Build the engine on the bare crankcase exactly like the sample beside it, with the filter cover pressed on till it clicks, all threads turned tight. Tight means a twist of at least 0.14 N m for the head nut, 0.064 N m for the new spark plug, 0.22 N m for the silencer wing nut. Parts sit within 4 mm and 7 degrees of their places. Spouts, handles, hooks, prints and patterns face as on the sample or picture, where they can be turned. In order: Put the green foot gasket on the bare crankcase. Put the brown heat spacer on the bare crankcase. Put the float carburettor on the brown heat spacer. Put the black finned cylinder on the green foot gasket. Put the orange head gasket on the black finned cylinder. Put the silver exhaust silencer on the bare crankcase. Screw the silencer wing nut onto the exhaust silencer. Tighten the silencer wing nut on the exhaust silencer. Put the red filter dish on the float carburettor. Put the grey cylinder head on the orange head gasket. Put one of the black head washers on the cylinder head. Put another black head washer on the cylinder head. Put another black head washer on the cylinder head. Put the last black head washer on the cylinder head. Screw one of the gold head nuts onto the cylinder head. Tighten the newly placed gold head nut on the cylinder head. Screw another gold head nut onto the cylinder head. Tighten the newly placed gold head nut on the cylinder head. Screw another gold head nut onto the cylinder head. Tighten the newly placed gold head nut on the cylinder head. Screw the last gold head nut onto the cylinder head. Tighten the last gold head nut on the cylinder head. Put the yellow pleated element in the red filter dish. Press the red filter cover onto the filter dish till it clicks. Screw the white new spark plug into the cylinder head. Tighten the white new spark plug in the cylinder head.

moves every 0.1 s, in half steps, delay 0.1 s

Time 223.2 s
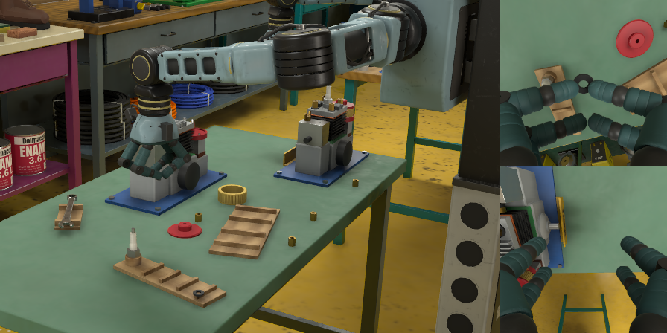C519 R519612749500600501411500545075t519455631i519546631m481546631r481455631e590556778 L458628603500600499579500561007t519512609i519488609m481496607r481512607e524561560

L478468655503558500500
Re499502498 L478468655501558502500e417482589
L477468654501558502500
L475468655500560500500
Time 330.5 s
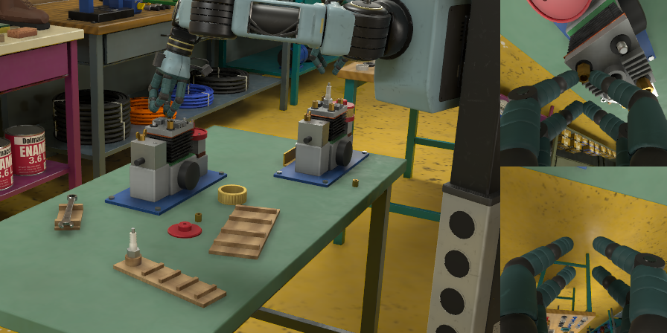C519 R556609788507596529402500522019t519482631i519517631m481517631r481483631e629553769 L452617691473596488540500408008t519512630i519488631m481493628r481506628e485553623

hold
hold
L503496498500494500500t500497499i500506498m500503499r500497499
L503492498500484500500t500501500i500501500m500499500r500499500
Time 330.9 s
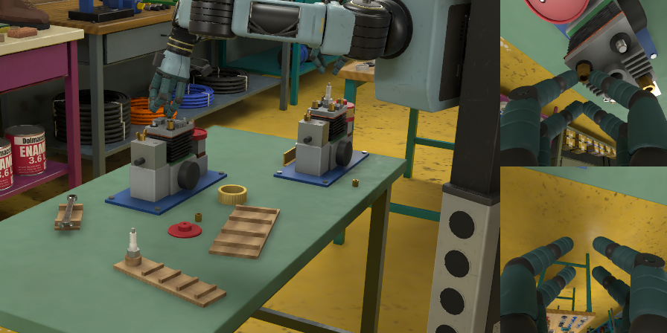C519 R556609788507596529402500522019t519482631i519517631m481517631r481483631e629552769 L452617691473596489539500408008t519512630i519488631m481493628r481506628e485553623

L505488494500452500500t500502500i500498500m500498500r500502500
L507488490500416500500t500504500i500497500m500496500r500504500
L510490487500392500500
L513496490500380500500t500502500i500497500m500496501r500505501
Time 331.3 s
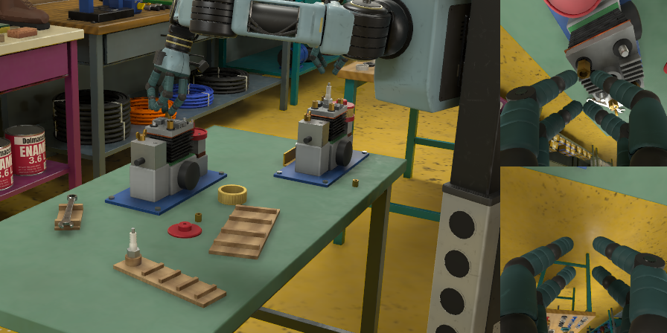C519 R556609788507596529402500522019t519482631i519517631m481517631r481483631e629552769 L452616690478596481565500424013t519515631i519486631m481491629r481508628e485552626

L515504494500378500500m500495502r500506502
L516510495500384500500t500501500m500495502r500506502
L512510496498418501500i500499500m500495502r500505502
L508506497498456501500r500504501
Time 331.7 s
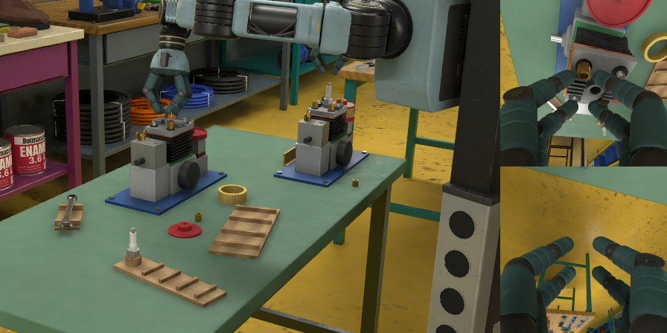C519 R556609788507596529402500522019t519482631i519517631m481517631r481483631e629552769 L455617688497596471599500488018t519517631i519483631m481485631r481515630e487555634

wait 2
Lm500499500
hold
Lt500496501i500505500m500505500r500496501
hold
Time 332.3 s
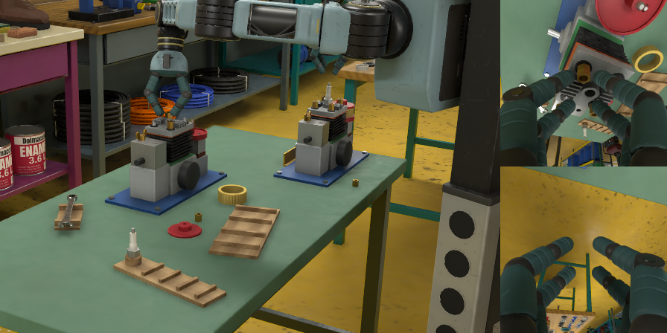C519 R556609788507596529402500522019t519482631i519517631m481517631r481483631e629552769 L455617688498596470600500494018t519517631i519483631m481483631r481517631e487555634

Lt500496500i500501500r500496500
L503498498500502500500t500499499i500504499m500502499r500498499
L503498498500504500500t500496498i500509497m500506497r500494497
Li500510496m500506497r500493497
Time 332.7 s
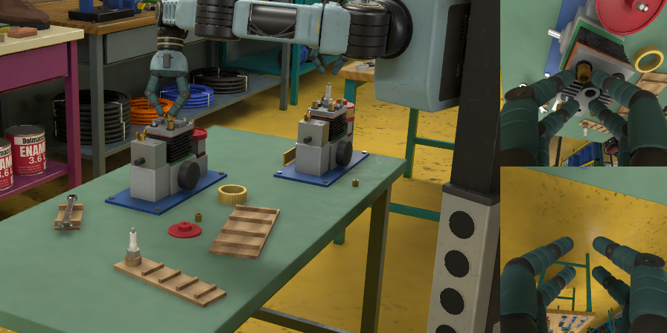C519 R556609788507596529402500522019t519482631i519517631m481517631r481483631e629552769 L455617688498596470600500494014t519514631i519484632m481488631r481513631e487555634

L500498497500516500500t500494498i500510496m500507497r500492497
L496498498502552499500t500494498m500506498r500494498
L492498499502590499500t500493498i500510496m500506498r500494498
L490498503501614502500t500492497i500512495m500507497r500494497
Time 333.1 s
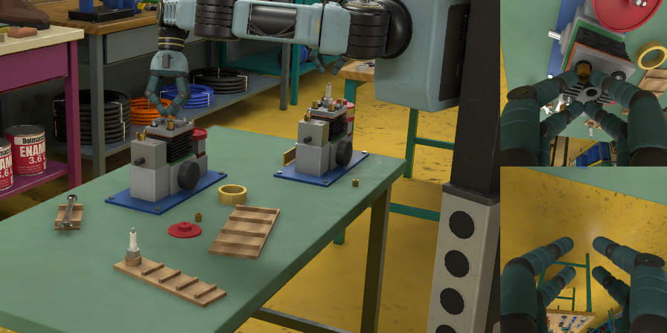C519 R556609788507596529402500522019t519482631i519517631m481517631r481483631e629552769 L455617688494596471597500477009t519512630i519487630m481494628r481507629e486555632

L489498506501624502500r500493497
L492498509500626500500
L494498509500614500500
L498498507500578500500
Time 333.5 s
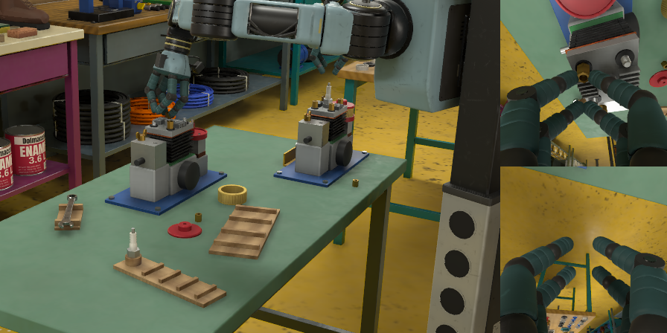C519 R556609788507596529403500522019t519482631i519517631m481517631r481483631e629552769 L452617690477596483559500419008t519512630i519487630m481494628r481506628e485554625

L501498504500540500500
hold
hold
hold
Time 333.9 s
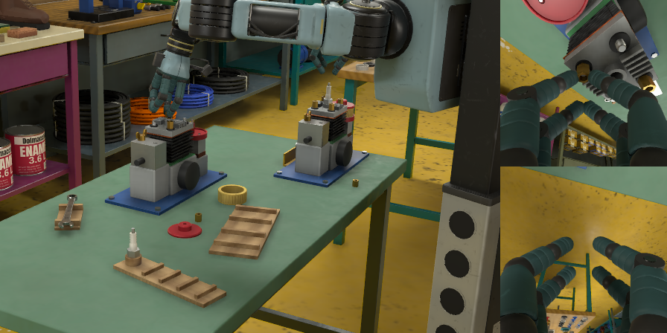C519 R556609788507596529402500522019t519482631i519517631m481517631r481483631e629552769 L452617691473596489537500407008t519512630i519487630m481494628r481506628e485554623

L503494498500494500500t499493498i500511496r500494498
L503492498500482500500t500497499i500505498m500503499r500497499
L504488492500442500500t500501500i500499500m500499500r500501500e503492528
L508488487500400500500t500503500i500498500m500497500r500503500
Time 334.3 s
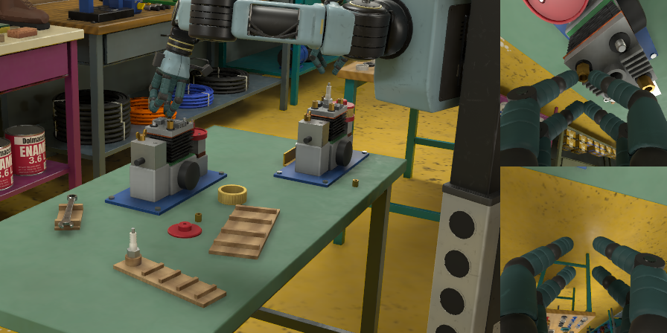C519 R556609788507596529402500522019t519482631i519517631m481517631r481483631e629552769 L452617691473596488540500408009t519512631i519487631m481494628r481507629e485554623

L512490486500370500500t500503500i500496500m500496500r500504500
L517494490500358500500i500497500
L520498493500354500500t500502500m500494501r500505501
L521498495498354501500m500494502r500506502
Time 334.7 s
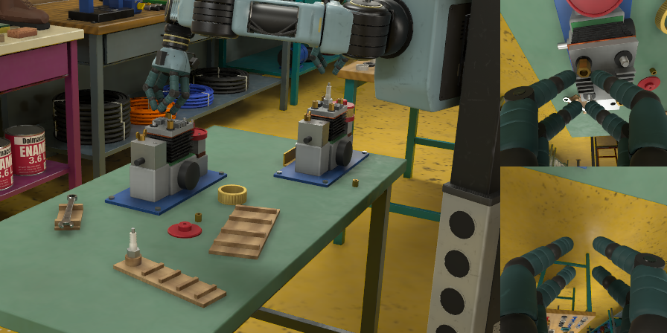C519 R556609788507596529402500522019t519482631i519517631m481517631r481483631e629552769 L454616688489596474592500460015t519515631i519484631m481490629r481510629e486554632

L522498499498354501500t500502500i500499500m500494502r500506502
L521500502498354501500
L519498506500354500500m500497501
L516500508500354500500
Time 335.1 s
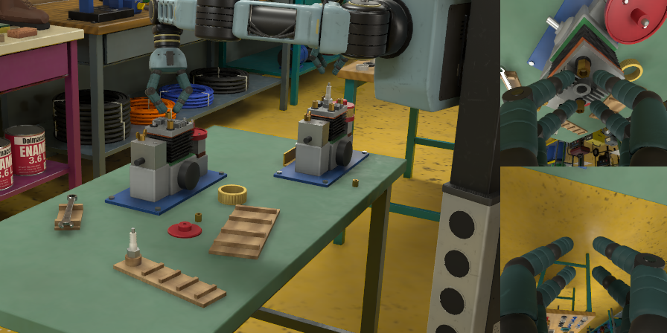C519 R556609788507596529402500522019t519482631i519517631m481517631r481483631e629552769 L457616689512596474590500543018t519517631i519483631m481484631r481516631e487557635

L513498510500354500500t499500500r500501500e495506479
L510498513500352500500e492502466
L506498515500352500500
L505498516500352500500
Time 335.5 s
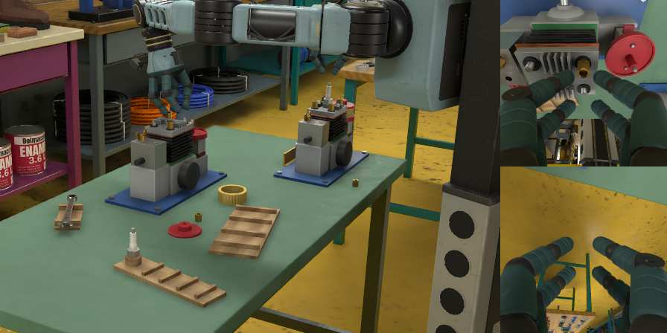C519 R556609788507596529402500522019t519482631i519517631m481517631r481483631e629552769 L460616691528596492527500596018t518517631i519483631m481483631r481517631e486557629

L500498517500354500500
L496498515502354499500
L492498513502352499500
L490498510502352499500
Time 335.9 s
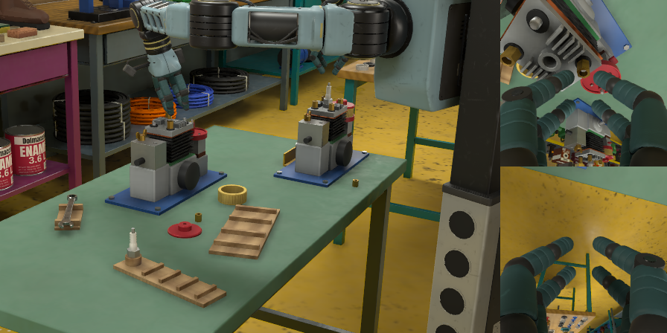C519 R556609788507596529402500522019t519482631i519517631m481517631r481483631e629552769 L459616694525596513455500589018t518517631i519483631m481483631r481517631e485558621

Re497502500 L488500507502352499500e502488449
L487502502502362499500
L490508500502400499500
L496512501502446499500
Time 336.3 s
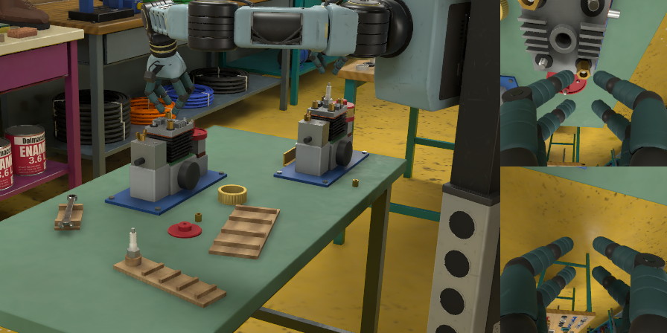C519 R556609788507596529403500522019t519482631i519517631m481517631r481483631e629552769 L456616696504596529401500517018t518517631i519483631m481483631r481517631e485556610

L500512500
hold
hold
hold
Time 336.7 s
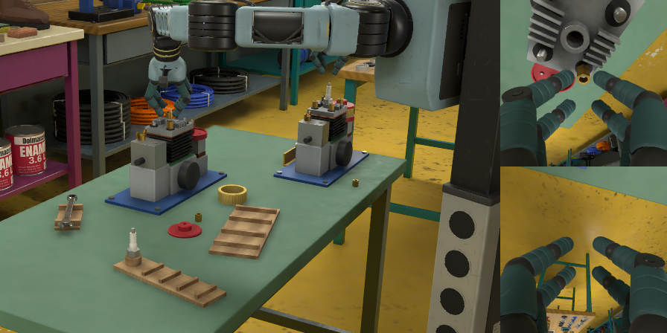C519 R556609788507596529402500522019t519482631i519517631m481517631r481483631e629552769 L455618696501596529400500502018t518517631i519483631m481483631r481517631e485556610

hold
L502498499500498500500t500496500i500504500m500505500r500496500
L502498499500494500500
Lt500496500i500504500m500505500r500496500
L502498499500498500500t500496500i500504500m500505500r500496500
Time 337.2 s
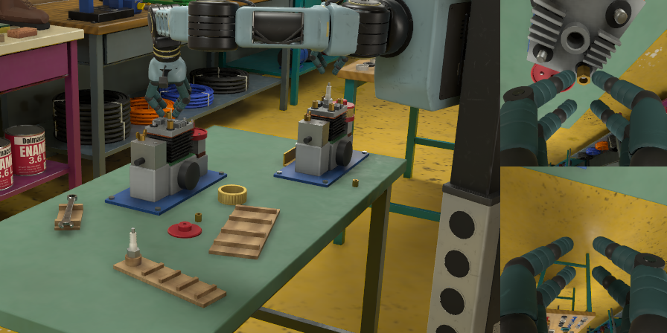C519 R556609788507596529402500522019t519482631i519517631m481517631r481483631e629552769 L455618696500596529400500500012t518514631i519486631m481487631r481514631e485556610

Lt500496500i500504500m500505500r500496500
L503498500500502500500t500501500i500499500m500505500r500496500
L504498499500504500500m500505500r500496500
L504498499500506500500m500505500r500496500
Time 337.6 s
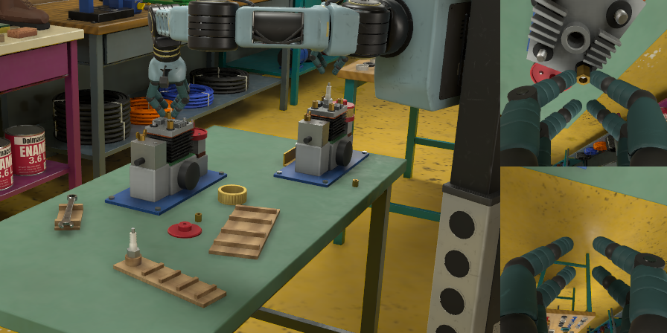C519 R556609788507596529402500522019t519482631i519517631m481517631r481483631e629552769 L455618696500596529400500500010t518513631i519486632m481491631r481511631e485556610

L504498499500508500500r500496500
L504498499500510500500r500495500
L504498499500514500500t500487494i500520491m500519489r500482490
L504498499500522500500t500475486i500537477m500535473r500466474
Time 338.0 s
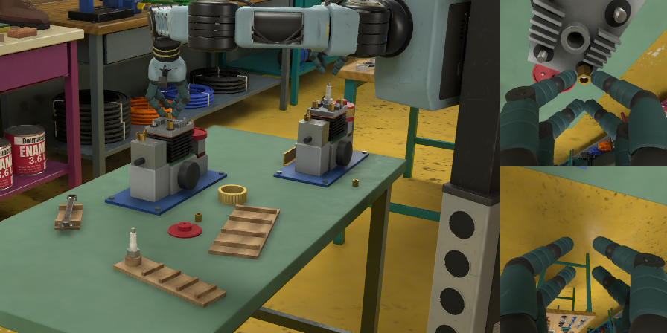C519 R556609788507596529402500522019t519482631i519517631m481517631r481483631e629552769 L456618696502596529400500504013t518515631i519485631m481494632r481508631e485556610

L506498498501540502500t500467478i500545462m500544456r500457458
L509498498501558502500t500469480i500543463m500543458r500458460
L510498497500572500500m500542458
L512498496500578500500r500459461
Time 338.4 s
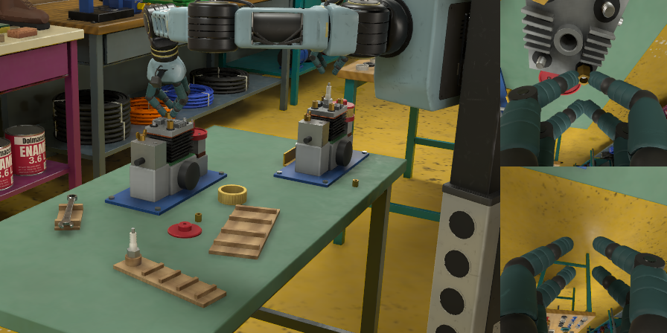C519 R556609788507596529402500522019t519482631i519517631m481517631r481483631e629552769 L456618696507596529403500524006t518511629i519489630m481496631r481505630e485557611

L511498494500580500500
L510498493501578502500
L510498493501572502500
L508498491501562502500
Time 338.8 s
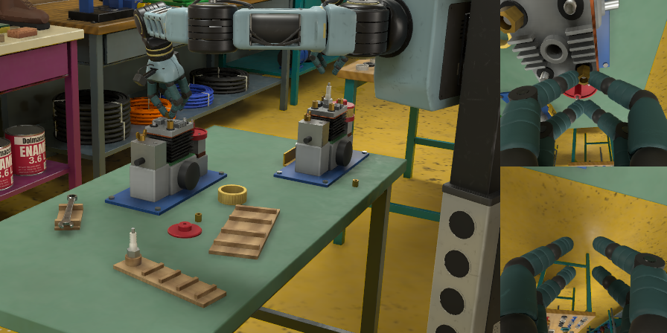C519 R556609788507596529402500522019t519482631i519517631m481517631r481483631e629552769 L458618695520596522427500568006t519511629i519489630m481496630r481505630e485559617

L507498492498554501500
L505498494498548501500
L505498494500542500500
L505498494500538500500
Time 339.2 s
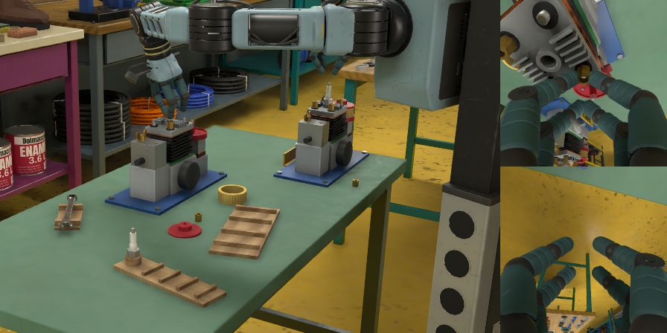C519 R556609788507596529402500522019t519482631i519517631m481517631r481483631e629552769 L459618695525596515448500586006t519511629i519489630m481496630r481505630e485559620

L504498495500536500500
L504498495501532502500
L504498495501522502500
hold
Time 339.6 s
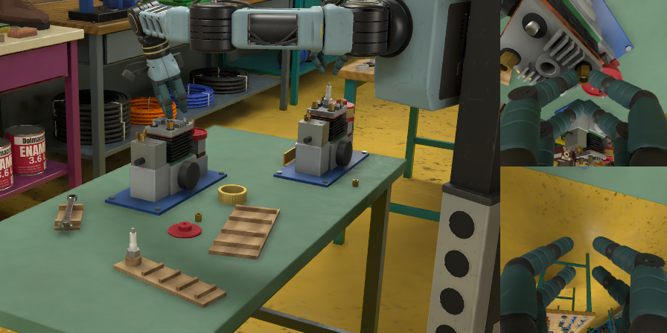C519 R556609788507596529402500522019t519482631i519517631m481517631r481483631e629552769 L459618694528596509467500594006t519511629i519489630m481496630r481505630e485559623

hold
hold
Lt499477487i501536474m500535471r500466473
L503498498500502500500t500492497i500514494m500514493r500487493
Lt500501500i500499500m500499500r500501500
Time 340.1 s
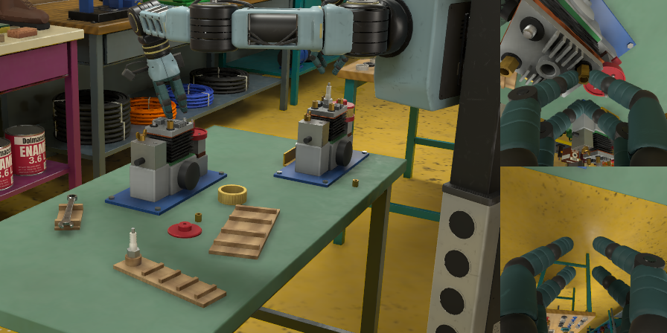C519 R556609788507596529402500522019t519482631i519517631m481517631r481483631e629552769 L460618694528596508472500596007t520512629i519488630m481496631r481505630e485559624

Lt500503500i500497500m500497500r500503500
L502498499t500504500i500496500m500496500r500504500
hold
Li500497500
Lt500499500i500497500
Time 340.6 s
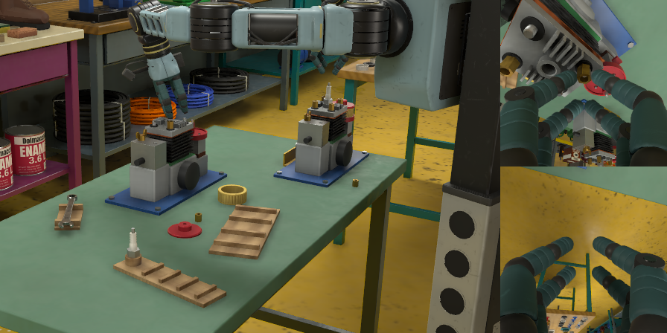C519 R556609788507596529402500522019t519482631i519517631m481517631r481483631e629552769 L460618694528596508472500596015t520516630i519485630m481492631r481510630e485559624

L502498499t500497500
L503486498
L503474498
L503466498i500502500
L503464498i500502500m500497500r500503500
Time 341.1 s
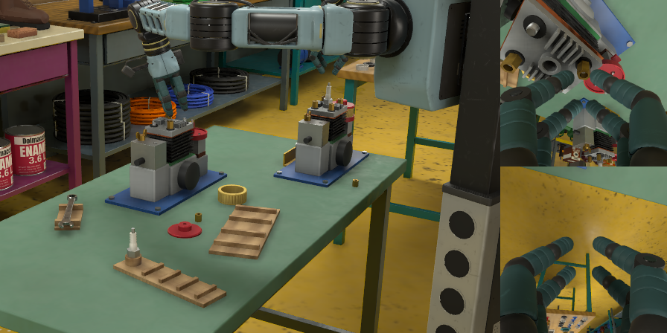C519 R556609788507596529402500522019t519482631i519517631m481517631r481483631e629552769 L459615694528596508472500596015t520514630i519483630m481491631r481510630e485559624

L502474499t499502500i500501500m500492500r500506500
Lt499503501i500499501m500492500
Lt499503501r500505501
Lt499502501
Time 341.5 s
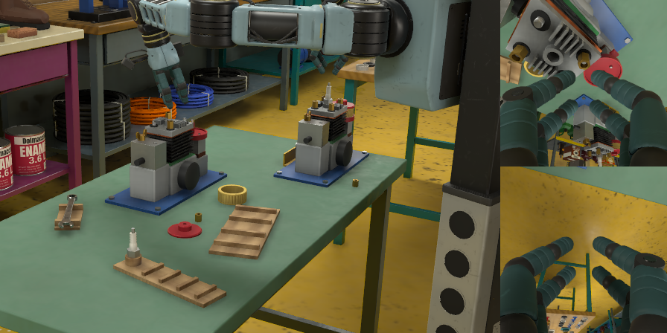C519 R556609788507596529402500522019t519482631i519517631m481517631r481483631e629552769 L459612694528596508472500596017t519516630i519483631m481484631r481516631e485557624

hold
Lm500499500r500501500
L504494495500498500500t500503500i500498500m500497500r500503500
L507486490498496501500
L513480471500484503500i500498500e499486461
L523482443498468504500
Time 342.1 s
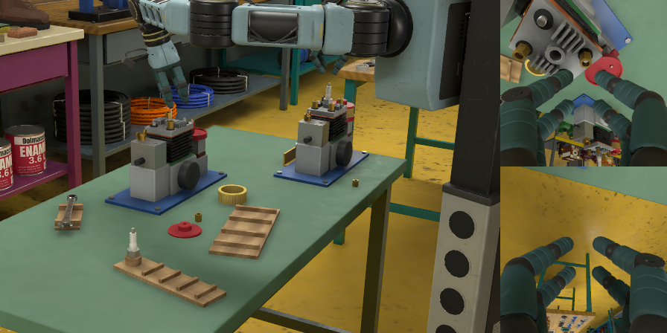C519 R556609788507596529402500522019t519482631i519517631m481517631r481483631e629552769 L460610692527596509470500595022t519519631i519481631m481481631r481519631e485556621

L535488412498450504500
L546496384498436504500
L553504366498426504500
L557510358498420501500
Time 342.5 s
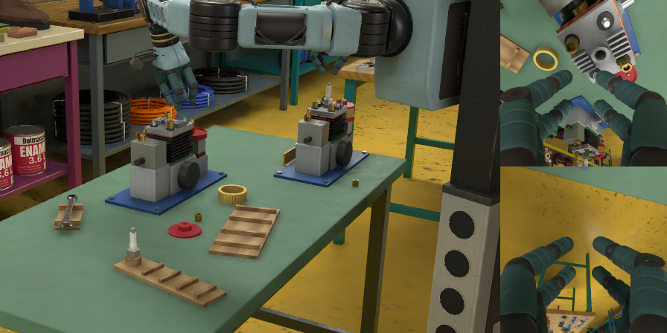C519 R556609788507596529402500522019t519482631i519517631m481517631r481483631e629552769 L466609675520597516440499580022t519519631i519481631m481480631r481520631e488555597

L557524361502420499500
L554544368502424496500
L548570383504432495500e597516386
L542598399504442495500e586514414
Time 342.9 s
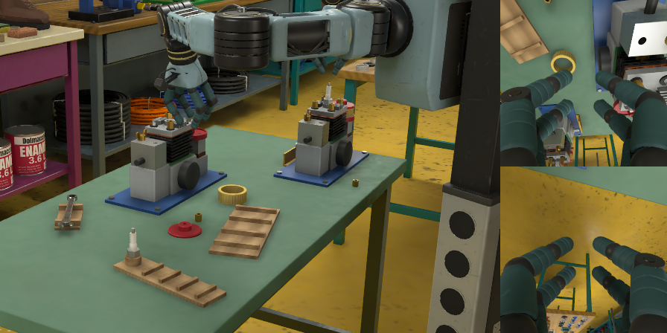C519 R556609788507596529403500522019t519482631i519517631m481517631r481483631e629552769 L473614656512596524414498551023t519519631i519481631m481480631r481520631e499557577

L533618423502456496500e562512446
L526630444500468497500e534508472
L517630463502478499500
L512620476
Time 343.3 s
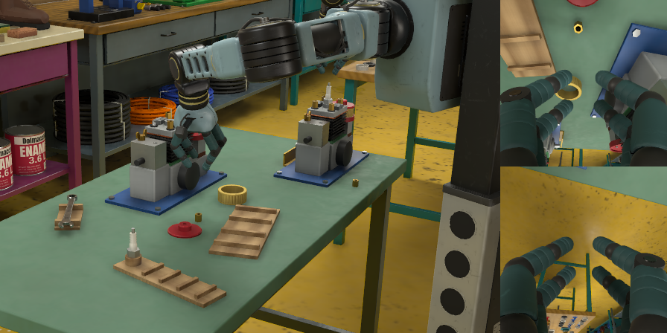C519 R556608788507596529402500522019t519482631i519517631m481517631r481483631e629553769 L478634643508596528404500527023t519519631i519481631m481480631r481520631e510559565

L508596487500494500500
L504568492
L502542496
hold
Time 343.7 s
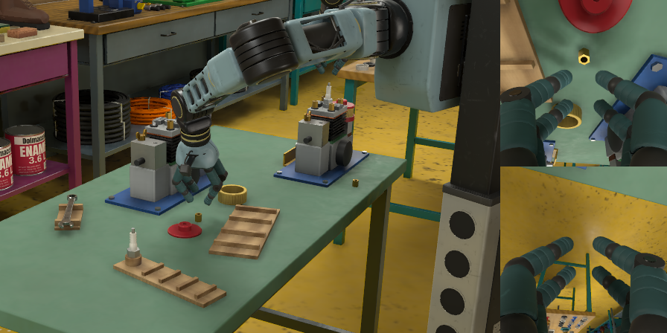C519 R556609788507596529402500522019t519482631i519517631m481517631r481483631e629553769 L478650641507596528403501523023t519519631i519481631m481480631r481520631e508560567

hold
hold
L503498500
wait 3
L503502500501494502500
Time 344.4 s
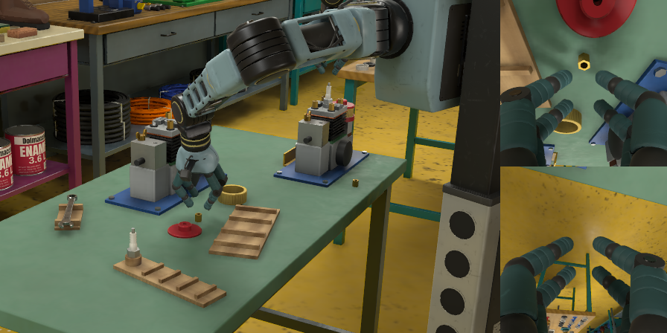C519 R556609788507596529402500522019t519482631i519517631m481517631r481483631e629553769 L478652641507596528403500523023t519519631i519481631m481480631r481520631e507560568

L500508500501488502500
L500518500501486502500
L500526500500488500500
L502528499500492500500
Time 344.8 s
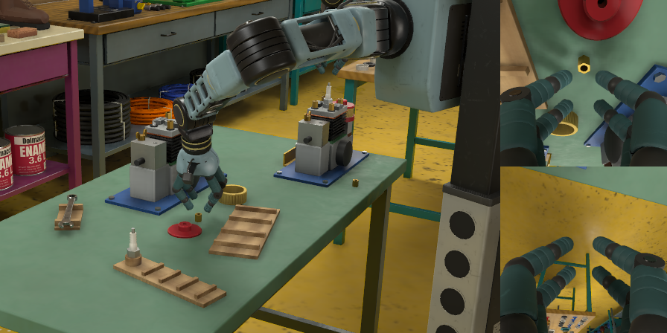C519 R556609788507596529402500522019t519482631i519517631m481517631r481483631e629553769 L478654641505596529401500517023t519519631i519481631m481480631r481520631e506560568

L503526500
hold
hold
hold
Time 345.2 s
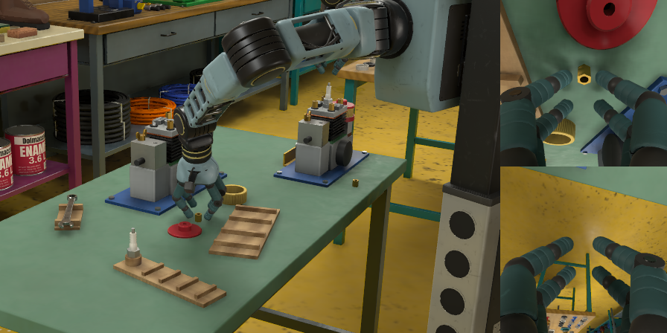C519 R556609788507596529402500522019t519482631i519517631m481517631r481483631e629553769 L478658641504596529401500515023t519519631i519481631m481480631r481520631e505560569

L502500499
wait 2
Lt500496500i500505500m500505500r500494500
hold
Lt500496500i500505500m500505500
Lt500496500i500506500m500505500r500495500
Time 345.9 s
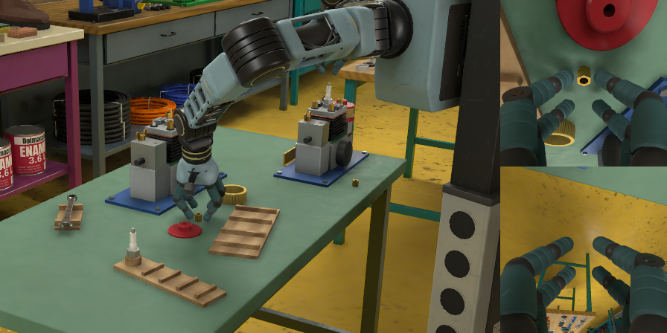C519 R556609788507596529402500522019t519482631i519517631m481517631r481483631e629553769 L478658641504596529401500515017t519517631i519483631m481483631r481516631e505561570

Lt500496500i500504500m500504500
L503498500t500500501i500501499m500501499r500498499
Lt500498499i500506498m500505498r500494498
Lt500494497i500511495m500509496r500490495
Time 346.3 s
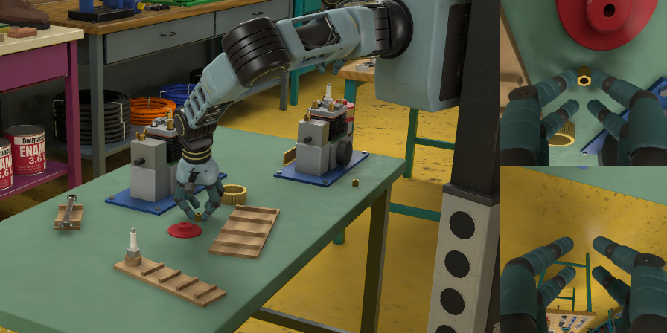C519 R556609788507596529402500522019t519482631i519517631m481517631r481483631e629553769 L478658641504596529401500515011t519514631i519487632m481487631r481512631e505561570

Lt500492496i500513494m500511495r500488494
Li500512495r500491496
L502492499t500492497i500512495m500507497
L502482499
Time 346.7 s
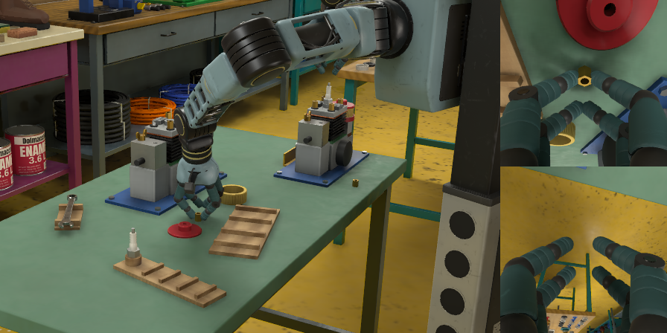C519 R556609788507596529402500522019t519482631i519517631m481517631r481483631e629553769 L478658641504596529401500515008t519513630i519489630m481493628r481505628e505561570

L501462502
L502436503500498500500
L500408507500496500500
L500382513499492498500
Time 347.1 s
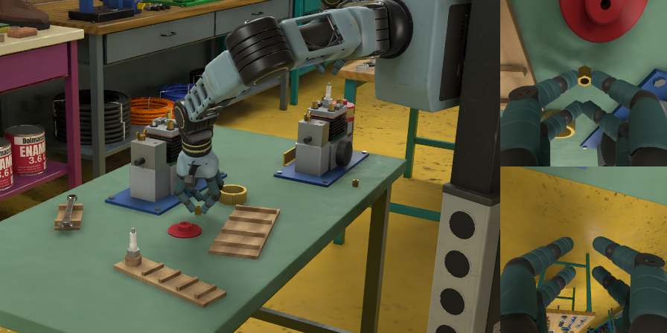C519 R556609788507596529402500522019t519482631i519517631m481517631r481483631e629553769 L478653641504596529401500514008t519513630i519489630m481493628r481505628e507560567

L493366525497484500500e521498485
L490358540497474500500e503502498
L482364560496460498500
L475376581494446499500
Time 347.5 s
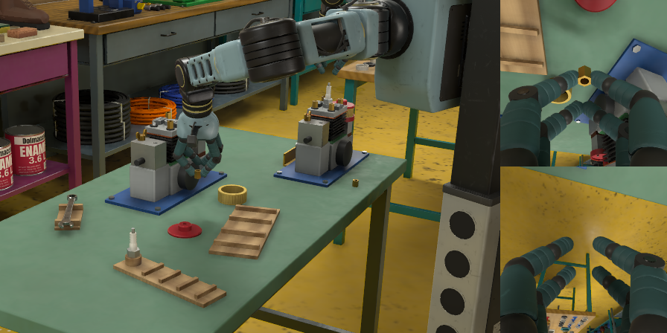C519 R556609788507596529403500522019t519482631i519517631m481517631r481483631e629553769 L476629646501596528400500504008t519513630i519489630m481493628r481505628e510559565

L469398603494434499500
L463422622496420501500
L460446634500412503500
L457464641502408503500e417482636
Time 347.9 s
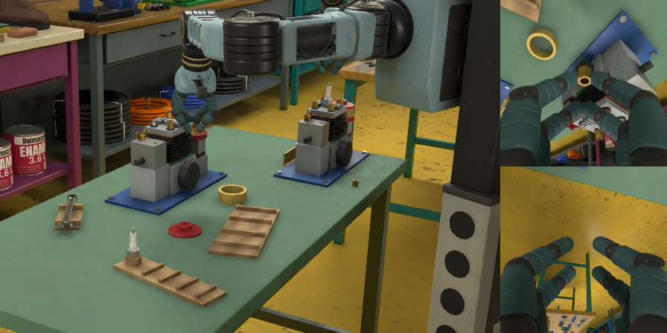C519 R556609788507595529402500522019t519482631i519517631m481517631r481483631e629553769 L471613663491597523406500465008t519513630i519489630m481493628r481505628e497557580

L461482636506410505500e432478637
L465498621508420507500e447486631
L475514591506438505500e468494601
L484524556505462504500
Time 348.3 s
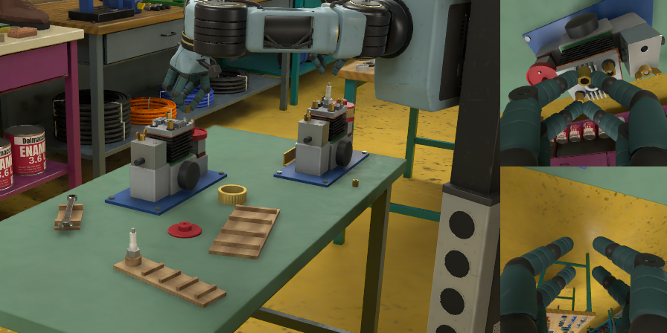C519 R556609788507595529402500522019t519482631i519517631m481517631r481483631e629553769 L464610682480596518431499428008t519513630i519489630m481493628r481505628e488555597

L493524528504480502500
L498516507502492503500
hold
hold
